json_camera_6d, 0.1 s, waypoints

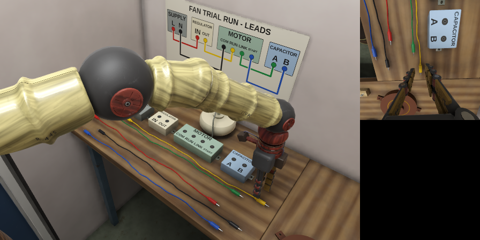R 244 205 842, 4 78 63, 63 -51 59, 30. Base. Camera 1597, 1 -75 -66
{"arm": {"position": [0.244, 0.205, 0.842], "rotation": [-0.775, -0.371, 0.511, 0.630, -0.509, 0.586], "gripper": 0.030}, "base": [0.000, 0.000, 0.000]}

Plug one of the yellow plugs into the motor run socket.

{"arm": {"position": [0.244, 0.224, 0.860], "rotation": [-0.784, -0.365, 0.503, 0.620, -0.514, 0.593], "gripper": 0.022}, "base": [0.000, 0.000, 0.000]}
